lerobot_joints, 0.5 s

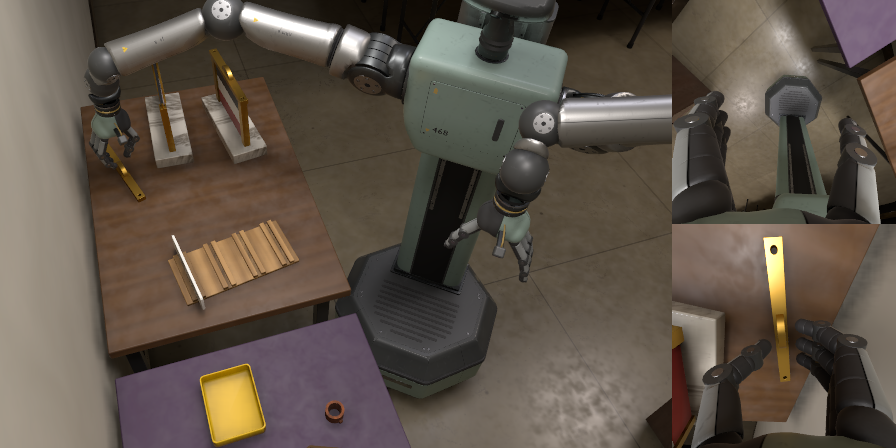R joints -20 103 -18 51 -61 33 93, 299 -838 75, 7 -4 -100, 85 -52 8, 28, tips 0 -24 145, 23 21 147, 0 21 146, -23 22 147. L joints 142 31 -112 126 -69 39 -86, 395 114 281, 0 0 -100, 0 -100 0, 126, tips 0 76 145, 23 -74 147, 0 -74 147, -23 -74 147. Torso joints 660. Base. Camera 1144 39 1195, -60 -19 -78, -36 93 5
{"right_j1.pos": -20.0, "right_j2.pos": 103.2, "right_j3.pos": -17.7, "right_j4.pos": 50.9, "right_j5.pos": -60.6, "right_j6.pos": 33.2, "right_j7.pos": 93.1, "right_grip.pos": 22, "right_thumb_x.pos": 0.0, "right_thumb_y.pos": -23.9, "right_thumb_z.pos": 144.8, "right_index_x.pos": 23.0, "right_index_y.pos": 21.4, "right_index_z.pos": 146.7, "right_middle_x.pos": 0.0, "right_middle_y.pos": 21.5, "right_middle_z.pos": 146.4, "right_ring_x.pos": -23.0, "right_ring_y.pos": 21.6, "right_ring_z.pos": 146.7, "left_j1.pos": 141.8, "left_j2.pos": 30.6, "left_j3.pos": -111.8, "left_j4.pos": 125.9, "left_j5.pos": -68.6, "left_j6.pos": 39.1, "left_j7.pos": -85.7, "left_grip.pos": 100, "left_thumb_x.pos": 0.0, "left_thumb_y.pos": 75.7, "left_thumb_z.pos": 144.9, "left_index_x.pos": 23.0, "left_index_y.pos": -74.0, "left_index_z.pos": 146.6, "left_middle_x.pos": 0.0, "left_middle_y.pos": -74.0, "left_middle_z.pos": 146.6, "left_ring_x.pos": -23.0, "left_ring_y.pos": -74.0, "left_ring_z.pos": 146.6, "t1.pos": 660.1, "forward.pos": 0.0, "left.pos": 0.0, "turn_left.pos": 0.0}

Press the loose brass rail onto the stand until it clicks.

{"right_j1.pos": -21.7, "right_j2.pos": 102.6, "right_j3.pos": -16.7, "right_j4.pos": 50.8, "right_j5.pos": -59.2, "right_j6.pos": 33.0, "right_j7.pos": 93.8, "right_grip.pos": 22, "right_thumb_x.pos": 0.0, "right_thumb_y.pos": -23.5, "right_thumb_z.pos": 144.7, "right_index_x.pos": 23.0, "right_index_y.pos": 21.4, "right_index_z.pos": 146.3, "right_middle_x.pos": 0.0, "right_middle_y.pos": 21.5, "right_middle_z.pos": 146.3, "right_ring_x.pos": -23.0, "right_ring_y.pos": 20.8, "right_ring_z.pos": 146.7, "left_j1.pos": 141.8, "left_j2.pos": 30.6, "left_j3.pos": -111.8, "left_j4.pos": 125.9, "left_j5.pos": -68.6, "left_j6.pos": 39.1, "left_j7.pos": -85.7, "left_grip.pos": 100, "left_thumb_x.pos": 0.0, "left_thumb_y.pos": 75.7, "left_thumb_z.pos": 144.9, "left_index_x.pos": 23.0, "left_index_y.pos": -74.0, "left_index_z.pos": 146.6, "left_middle_x.pos": 0.0, "left_middle_y.pos": -74.0, "left_middle_z.pos": 146.6, "left_ring_x.pos": -23.0, "left_ring_y.pos": -74.0, "left_ring_z.pos": 146.6, "t1.pos": 660.1, "forward.pos": -0.1, "left.pos": -0.2, "turn_left.pos": 0.0}
